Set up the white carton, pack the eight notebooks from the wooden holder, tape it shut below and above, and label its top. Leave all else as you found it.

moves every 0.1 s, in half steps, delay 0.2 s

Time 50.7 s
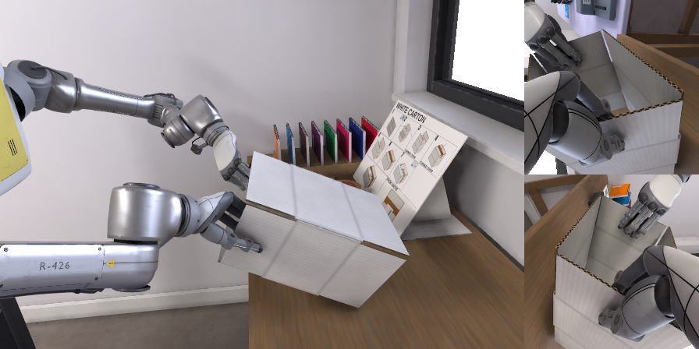C522 R490586398569572502507491599000t517543634i525558635m506556635r489553632e401514315 L491586459570572502507491599000t517457634i526445636m507440634r489436631e418555557

R502440492486494539500t500524490 L505440492488494537500t501475488
R494444492486492537500t500524490r500497498 L498446492488492537500t501475488
R488450493488492537500t500524490e522434563 L489452491488492537500t501475489
R481458491490490537500t500524490e521464549 L483460489490492537500t501476489i494515493
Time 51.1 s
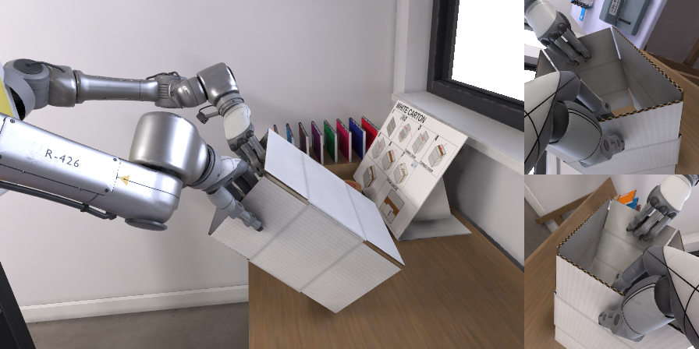C522 R490575395547588499504500600000t517543634i525558635m506556635r489553632e405487328 L493574456548588498503501600000t517457633i528445636m507440634r489436631e424542554

R475468490490488539500t500524489r500496498e522486539 L479466487492490539500t501475489
R469474490490488539500t500525489e524504529 L473472488494488538500t501475489
R463480492492488539500t500524489r500497499e525518520 L467478490494488536500t501475489r500503499
R457488493492488539500t500524489e527528514 L463484490496488536500t501475489
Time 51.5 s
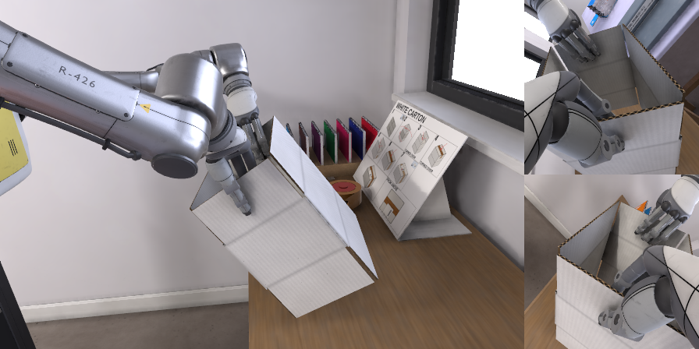C522 R486566393523597496496505600000t517543634i525558635m506556635r489552631e408482334 L488567454522597494495507600000t517457633i528446635m507440634r489436631e427536550

R455494491494488538500t500524489e527536512 L461490488496490536500t502475489
R455502489498492538500t500524489r500498499e525534512 L461498486498494536500t502475489
R457508489500496538500t499524489e523532513 L461504486500498538500t502475488
R459512491502498536500t499524489e525538508 L465508488502500538500t502475489
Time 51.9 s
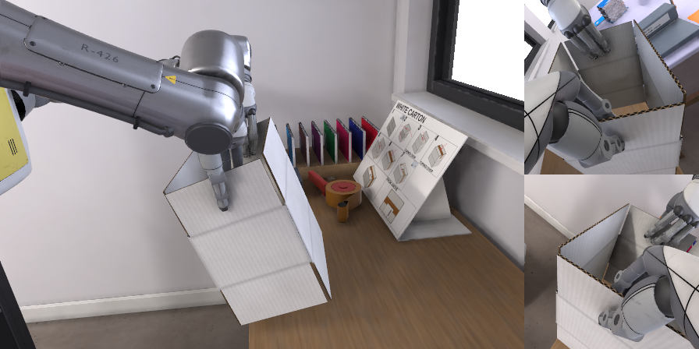C522 R476564390496600493488506599000t517543634i525558635m506555635r489552631e411486335 L480564451497600492486507599000t517458634i528446635m507440634r489436631e429535548

R461518488502500536500t499524489e522548505 L467514486504502536500t502475489
R467518486502502530500t499525489e518542503 L471516486504502530500t502475489i493515493
R473516488501500524500t499524489e514532505 L477514485501502524500t502475489
R482506493t499524489e512518507 L486506493t502475489
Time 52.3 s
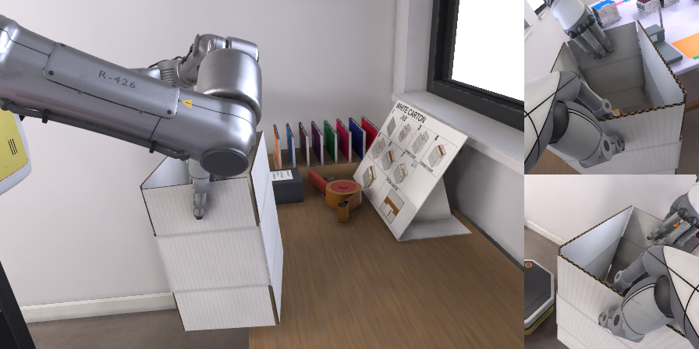C522 R467567388470595495487501599000t517543634i525558635m506555635r489552631e414493335 L472567448471595494485502599000t517458634i528446635m507440634r489436631e431536543

R490502501498500504500t499524489e508510507 L492502498500500504500t502474489
Rt499524489 Lt503474489
Rt499524489 Lt503474488i492515492
R498498500t499524489 Lt503474488i492516492
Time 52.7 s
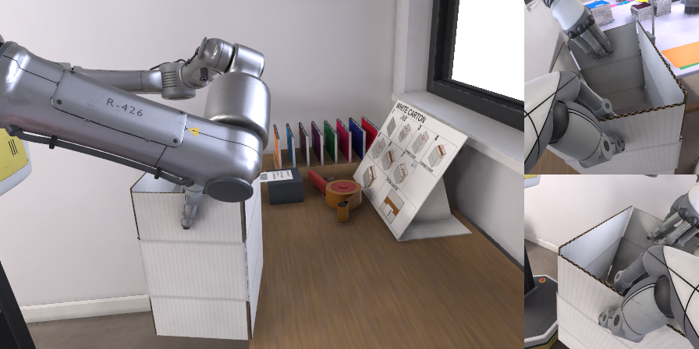C522 R464568386463593496487499599000t517542633i525558635m506555635r489552631e414495335 L469568447463593495486500599000t517458634i529447635m507440634r489436631e432537542

R498498500500498500500t498524489 Lt503474489
Rt498524490 L498498502t503475489i500517493m500505498 B501500500
Rt498524490 Lt503474489 B505500501
Rt498524490 Lt502474489 B512500504
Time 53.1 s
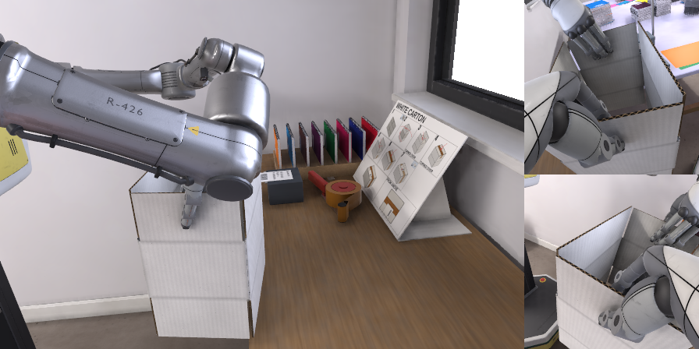C522 R464568386463593495486499599000t517542633i525558635m506555635r489552631e415495335 L469568447463593495486500599000t517458634i520445635m507440634r489436631e432537541

Rt498524489 Lt502474489i503516493 B520501506
Rt498524489 Lt502474488 B527501508
Rt498524489 Lt502474488i501517492m499505497 B534501510
Rt498524490 Lt501475489m499506497 B539502512
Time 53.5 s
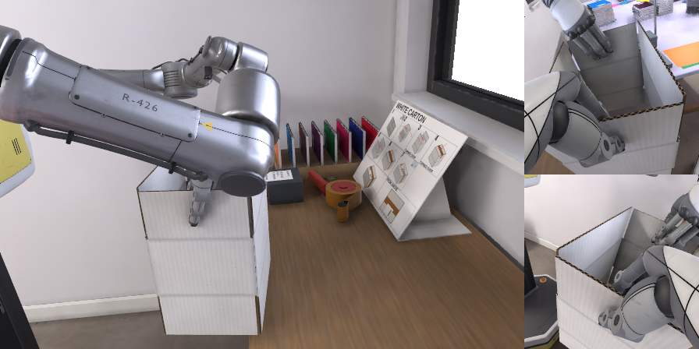C522 R471568388463593495485499599000t517542634i525558635m506555635r489552631e424495337 L475568448464593494485500599000t517458634i522445636m507441634r489437631e438537543

Rt498524490 Lt501475489 B543502512
Rt498524490 Lt501475489 B546502513
Rt497524489 Lt501475489 B548502514
Rt497524489 Lt501475489i497516493 B549502514
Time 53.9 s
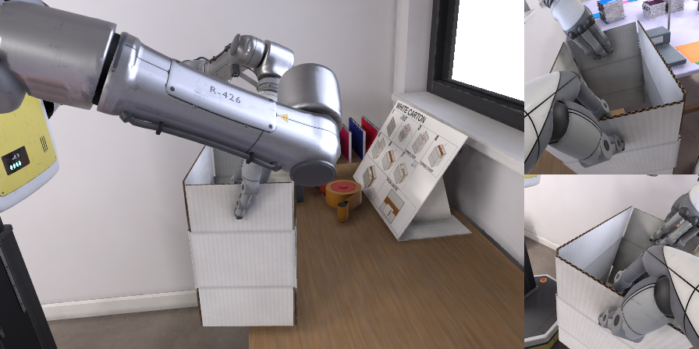C522 R490568393463593494482499598000t517542634i525558635m506555635r489552631e446495340 L492568454464593493482500598000t517457634i524445636m506440634r489436631e452537547

Rt497524489 Lt501475489 B547502514
Rt497524490 Lt501475489i500517492 B545502513
Rt497524490 Lt501475489 B541502512
Rt497524490 Lt500475489 B536501511
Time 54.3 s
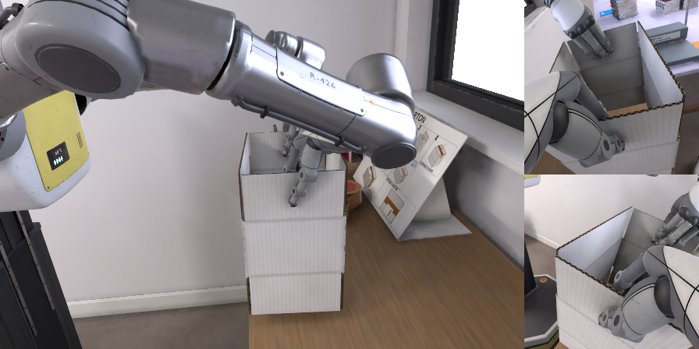C522 R513568400463593492478499597000t517542633i525558635m506555635r489552631e470495345 L512569461464593492478500597000t517458634i518444635m506441634r489437631e468537553

Rt497524490 Lt500475488i503518492 B530501509
Rt497524490 Lt500475489 B523501507
Rt497524489 Lt499475489 B516501504
Rt497524489 Lt499476489i499516493 B508500502
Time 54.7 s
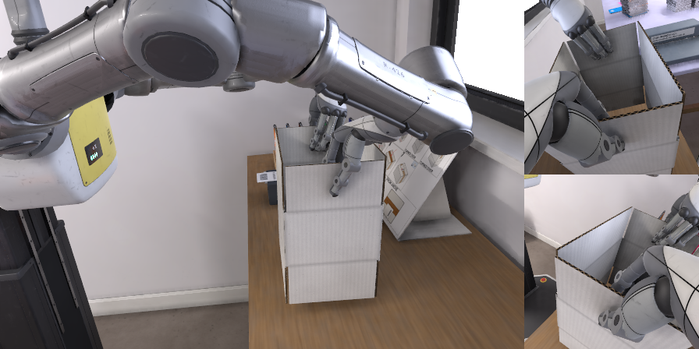C522 R528568406463593491475499597000t517542634i525558635m506555635r489552631e485495349 L526568467464593490475500597000t517458634i521444635m506441634r489437631e478537557

Rt496524490 Lt499476489
Rt496524490 Lt499476489i498515493
Rt496524490 Lt499476489
Rt496524490 Lt499476489
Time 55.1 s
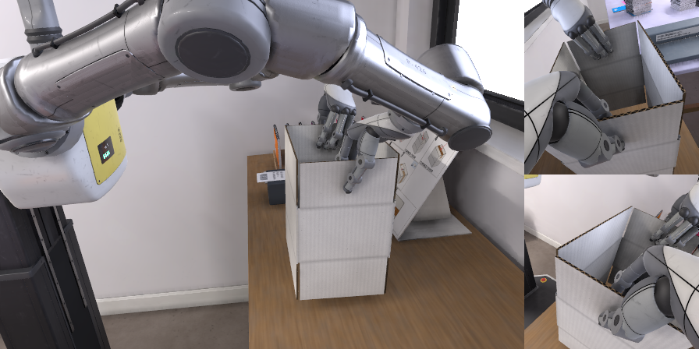C522 R531568407463593491474500597000t517542634i525558635m506555635r489552631e488495350 L529568468464593490474500597000t517457633i524445636m506441634r489437631e480537557

Rt496524489 Lt499476490
Rt496524489 Lt499476490i497514494
Rt496524489 Lt498476489m500507496
Rt496524490 Lt498476489
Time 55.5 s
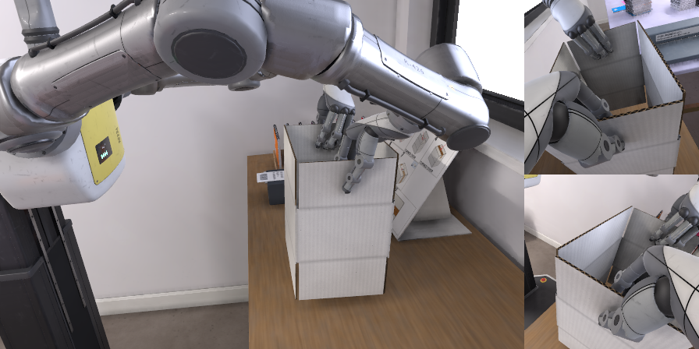C522 R531568407463593491474499597000t517542634i525558635m506555635r489552631e488495350 L529568468464593490474500597000t517457634i524445635m506441634r489437631e480537557

Rt496524490 Lt498476489i499516493
Rt496524490 Lt498476490
R498502502t497516494i498491496m500496498 L498502502t498484494i498511496m499504498r500502499
R498514504t499504499i500498499m500499499r500499500 L500514502t500496499i496503499m500501500r500501500
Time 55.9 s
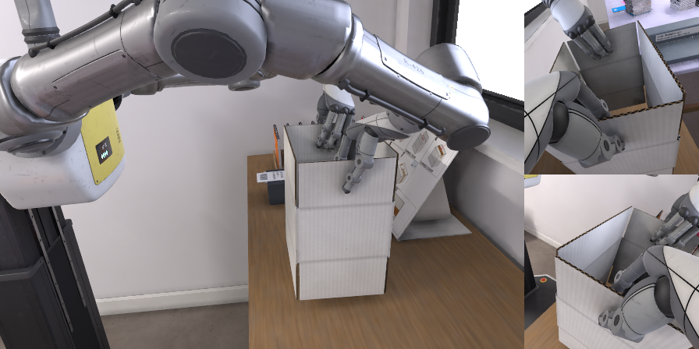C522 R531568407464593491474499597000t517542634i525558635m506555635r489552631e488495350 L528568468464593490474500597000t517457633i526445636m507441634r489437631e480537557

R498524504t500499500i500501500m500501500r500501500 L500522504t500500499i496499500m500499500r500499500
R498524504 L498524504t500500499i498498500
R498518502m500501500r500502500 L498518502500500500500i499498500m500499500r500499500
R496512500t500500499i500501500m500501500r500502500 L496512500t500500499m500499500r500499500
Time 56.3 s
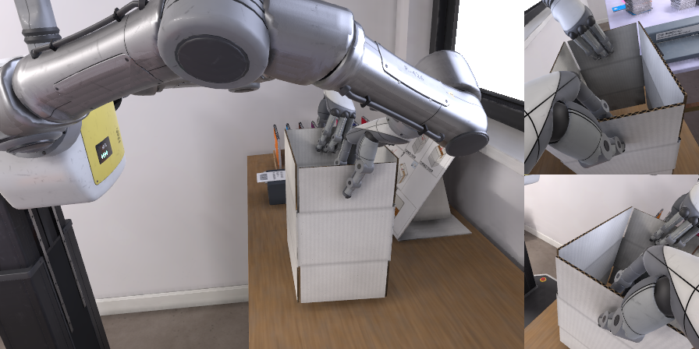C522 R531572408463593491474500597002t517540634i525560635m506556635r489552631e489497350 L529572468464593490474500597002t517460634i523444636m507439634r489435631e479539557

R496506500t500497499i500503500m500504500r500504500 L496508500t500502500i499496500m500496500r500496500
R496502500t499492500i500508500m500510500r500509500 L498504500500500500500t499507500i500490499m500492500r500492500
R496502502t498489500i500512500m500513500r500515500 L498502500t498511501i501487500m500489501r500488500
Rt499493500i500508500r500511500 Lt499508501i502490500m500493501r500493500
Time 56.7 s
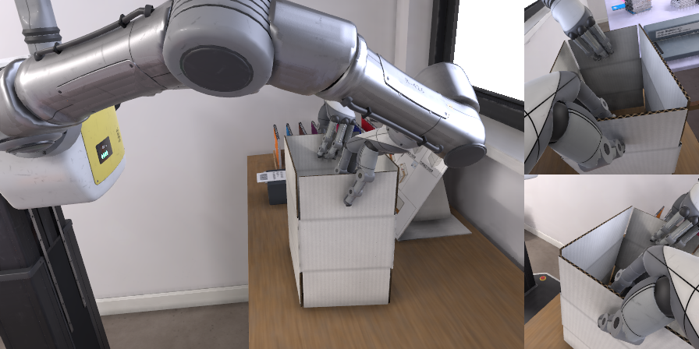C522 R531574408463593491474500597006t517538633i525562635m506559635r489556631e489498350 L529575468464593490474500597007t517461633i522441636m507436634r489432631e479540557

Rt499497500m501506500r500509500 Lr500498500
Li501498500m499500500r500502500
Lr500503500
Lr500503500
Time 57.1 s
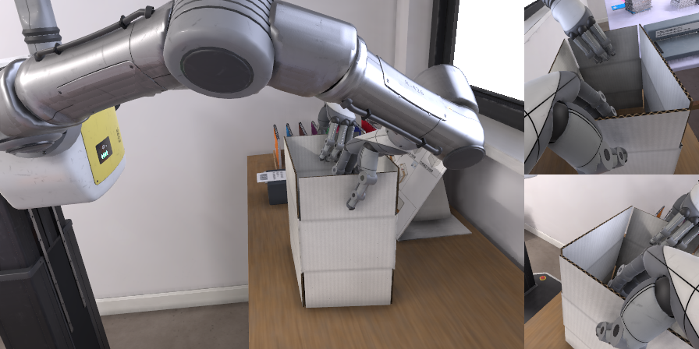C522 R531575408463593491474500597026t515530634i525571635m506571635r489570631e489499350 L529575468464593490474500597026t515471634i524429635m507428635r489424631e479540557

R498498500 Lr500503500
R498496500
hold
hold
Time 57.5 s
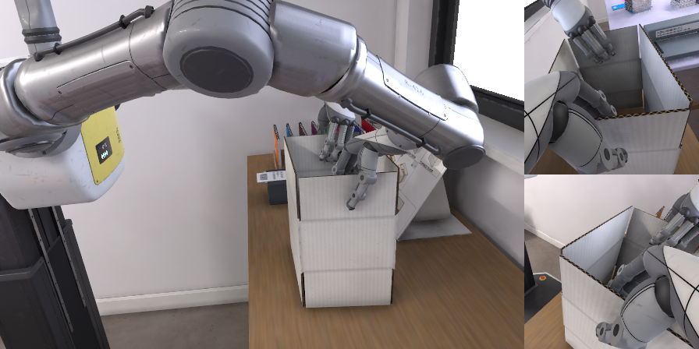C522 R531575408464593491474500597026t515529634i525571635m507572635r489572631e489499350 L529575468464593490474500597027t515471634i524428636m506428635r489427631e479540557

R496498502
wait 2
R494482500501506490500 L496482502502506492500
R490460499503516478500 L492462500503516478500
R488446497502522470500 L486446501504522470500
